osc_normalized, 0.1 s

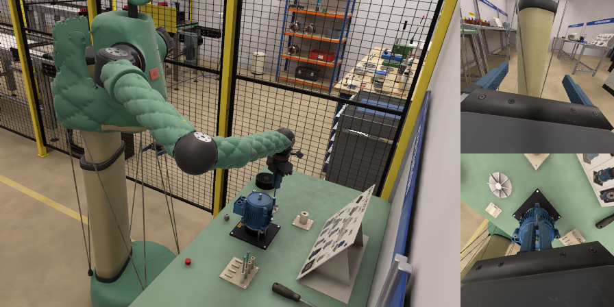R 714 -185 239, 0 0 -100, 64 -77 0, 9. L -27 354 -4, -38 -92 4, -92 37 -11, 110. Base. Camera 656 -1449 1036, -10 88 -47, 99 15 7

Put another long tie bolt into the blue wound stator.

[0.000, -0.001, -0.069, 0.000, 0.000, 0.000, 1.00, 0.000, 0.000, 0.000, 0.000, 0.000, 0.000, -1.00, 0.000, 0.000, 0.000]
